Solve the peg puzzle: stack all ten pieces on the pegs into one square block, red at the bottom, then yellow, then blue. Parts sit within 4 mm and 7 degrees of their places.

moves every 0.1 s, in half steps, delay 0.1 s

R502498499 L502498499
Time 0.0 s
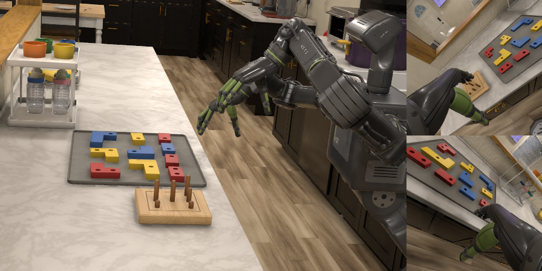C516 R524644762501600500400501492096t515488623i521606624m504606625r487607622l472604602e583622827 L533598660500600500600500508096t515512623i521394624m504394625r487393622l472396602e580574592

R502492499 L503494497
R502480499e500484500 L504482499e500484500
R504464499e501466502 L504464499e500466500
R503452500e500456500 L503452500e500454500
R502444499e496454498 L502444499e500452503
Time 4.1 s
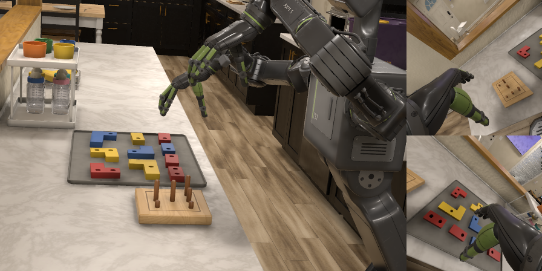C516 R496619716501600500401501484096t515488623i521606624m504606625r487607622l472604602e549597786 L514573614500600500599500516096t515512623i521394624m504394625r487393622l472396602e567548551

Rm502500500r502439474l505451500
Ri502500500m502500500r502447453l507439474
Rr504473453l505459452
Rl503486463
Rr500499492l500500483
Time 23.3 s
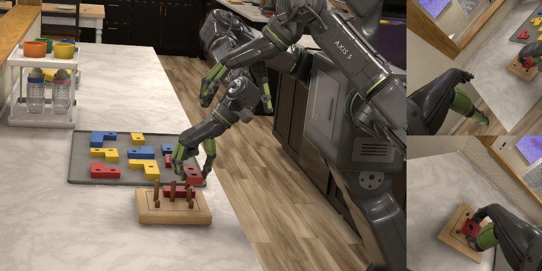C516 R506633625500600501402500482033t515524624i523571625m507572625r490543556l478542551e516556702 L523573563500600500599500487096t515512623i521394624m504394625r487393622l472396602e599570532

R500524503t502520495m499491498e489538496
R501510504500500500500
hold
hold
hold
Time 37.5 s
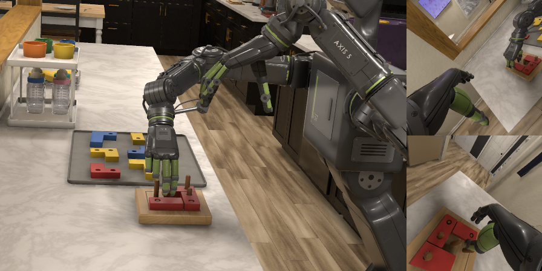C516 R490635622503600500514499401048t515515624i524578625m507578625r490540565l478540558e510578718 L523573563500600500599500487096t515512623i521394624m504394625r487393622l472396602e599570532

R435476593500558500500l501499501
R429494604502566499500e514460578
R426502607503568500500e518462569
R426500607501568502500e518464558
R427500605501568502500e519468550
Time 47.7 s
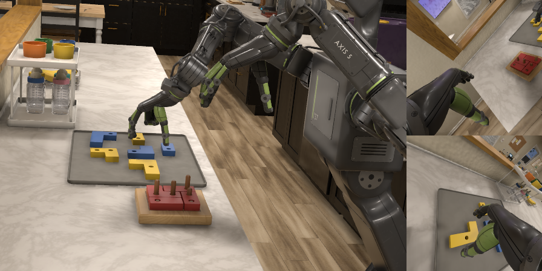C516 R474632692500600497412501547089t515495625i523599625m506599625r490540566l478539559e520556749 L523573563500600500599500487096t515512623i521394624m504394625r487393622l472396602e600570532

R479500629502544499500e528512557
R481500630503542500500e529516555
R482500629503542500500e529530555
R481500628502544499500
R479502629502544499500
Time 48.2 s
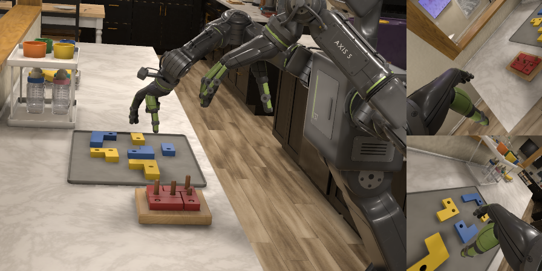C516 R468632727500600499437501578089t515495625i523599625m506599625r490540566l478539559e529561765 L523573563500600500599500487096t515512623i521394624m504394625r487393622l472396602e600570532

R479500629501542502500
R481504625501542502500
R483510621501542502500
R486528600503534500500
R489554567502522499500
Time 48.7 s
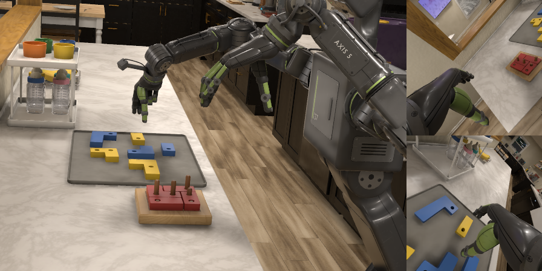C516 R462634760500600499472500596089t515495625i523599625m506599625r490540566l478539559e534567774 L523573564500600500599500487096t515512623i521394624m504394625r487393622l472396602e599570532

R496564535500512500500
R499552511
R501530502
R502510499501500502500
hold
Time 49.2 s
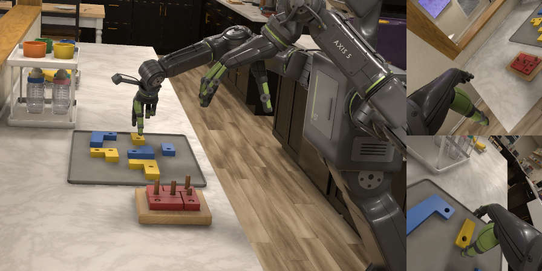C516 R460647767500600500479500598089t515495625i523599625m506599625r490540566l478539559e532573773 L522573564500600500599500487096t515512623i521394624m504394625r487393622l472396602e599570532

R502498499
hold
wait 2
R503498497
hold
hold
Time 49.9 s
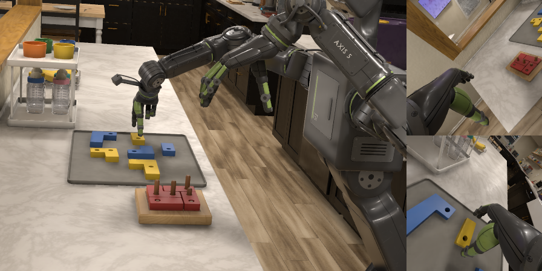C516 R460647766500600500479500598089t515495625i523599625m506599625r490540566l478539559e532573773 L523573564500600500599500487096t515512623i521394624m504394625r487393622l472396602e600570532

hold
R500508500
R500518500
R501524502
R501526502
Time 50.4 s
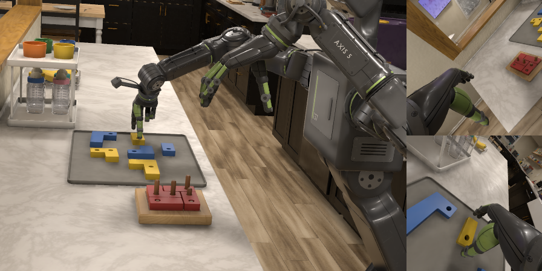C516 R460650766500600500479500598089t515495625i523599625m506599625r490540566l478539559e531574772 L523573564500600500599500487096t515512623i521394624m504394625r487393622l472396602e599570532

R501522502
R501514502500500500500t500505500i500494500m500494500
R503506500t500511500i500488500m500488500
Rt500511500i500489500m500489500
Rt500501500i500499500m500499500
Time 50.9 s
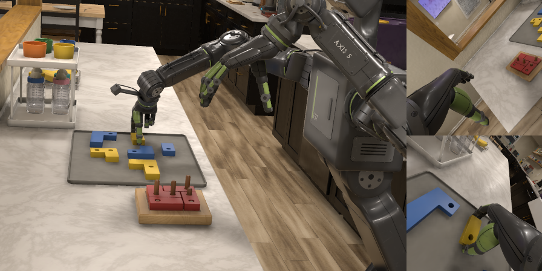C516 R460655766500600500479500598075t515501625i523591625m506591625r490540566l478539559e530577772 L523573564500600500599500487096t515512623i521394624m504394625r487393622l472396602e599570532

Rt500510501i500498501m500498500r500501498l501501499
Rt501520501i500494501m500494500r500500497l501501497
R501496502t501522500i499491500m500491499r500500497
R501482502t501521499i499488500m500489499r500500497l501500498
R503464500m500488499r500500497l501501498
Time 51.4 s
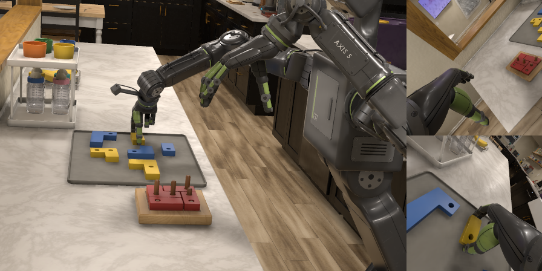C516 R460654766500600500479500598073t515504625i523591626m506592625r490540563l479539556e530577772 L523573564500600500599500487096t515512623i521394624m504394625r487393622l472396602e600570532

R504438499r500500497l500500498
R506418495500498500500r500500497l500500498e511466506
R511412470500488500500
R520424440500478500500m500490499r500501497l500501498
R528454410500470500500
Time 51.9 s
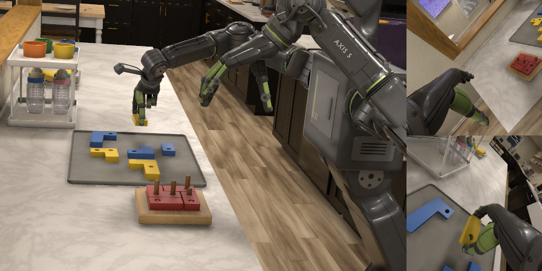C516 R461636762500600500473500596073t515503625i523591626m506591625r490540559l479540553e534570774 L523572564500600500599500487096t515512623i521394624m504394625r487393622l472396602e600570532

R534482389502462499500e494484490
R537496378502458499500r500501499l500501499e486482481
R539496379500458500500e482484476
R539496379500458500500e477486470
R537496381500458500500r500501499e471488464
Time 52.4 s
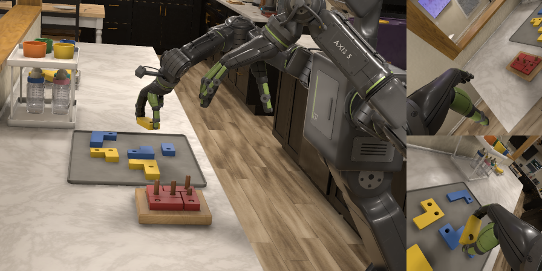C516 R471632732500600501441499581073t515503625i523591626m507591625r490542557l478541551e532565771 L523573563500600500599500487096t515512623i521394624m504394625r487393622l472396602e599570532

R537496381499456498500e469488458
R539498379499456498500e468488454
R537498378499458498500e464488444
R537498381499458498500e465490438
R537496381500458500500e467490434
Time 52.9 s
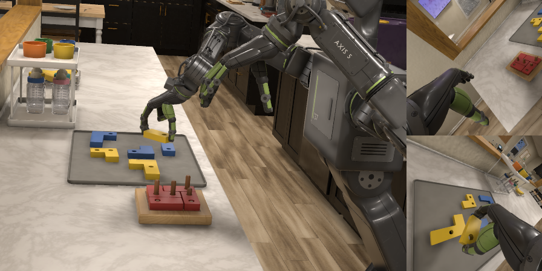C516 R481632699500600501414500552073t515503625i524591626m507591625r490542556l478542551e524562759 L523573563500600500599500487096t515512623i521394624m504394625r487393622l472396602e600570532

R538496382498458501500e468490427
R539496379497458500500e471492424
R537496381499458498500e475496422
R538496382500458500500e478500419
R538496385500458500500e483498419
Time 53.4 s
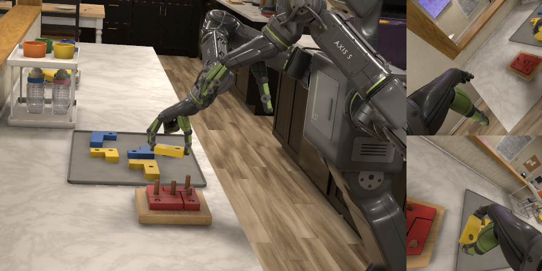C516 R491632667500600501401500515073t515503625i524591626m507591625r490542556l478542551e516559739 L523573563500600500599500487096t515512623i521394624m504394625r487393622l472396602e600571532

R535496393498460501500e488500425
R529498409498466501500e492504436
R522500436497476500500e495506454
R512506465499486498500
R505508488
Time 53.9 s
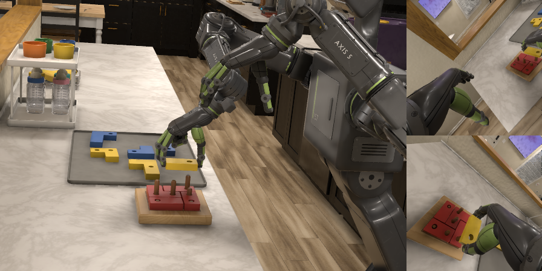C516 R498632643500600501401500485073t515503625i524591626m507591625r490542556l478542551e513560720 L523573563500600500599500487096t515512623i521394624m504394625r487393622l472396602e599570532

R502504499
hold
R503498503498500501500
hold
hold
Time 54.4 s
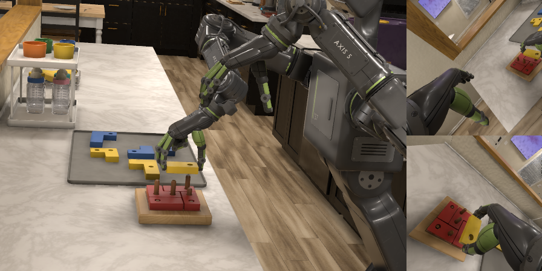C516 R498633641500600500401500484073t515503625i524591626m507591625r490542556l478542551e513561719 L523573563500600500599500487096t515512623i521394624m504394625r487393622l472396602e599570532

hold
hold
R501498504
R502498506
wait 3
R497500503
